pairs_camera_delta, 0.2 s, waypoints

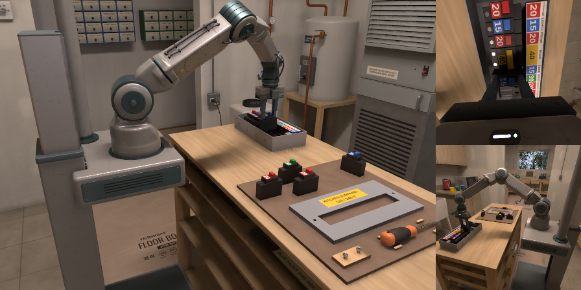R 210 -126 1413, 0 92 38, 91 -16 37, 41. Base. Camera 521, 0 -93 -38

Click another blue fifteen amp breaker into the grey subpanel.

position x=-1 y=+31 z=+16 rotation rx=+0.1 ry=-0.4 rz=-0.3 grip=-40 | base forward=+0 left=+0 turn_left=+0.0
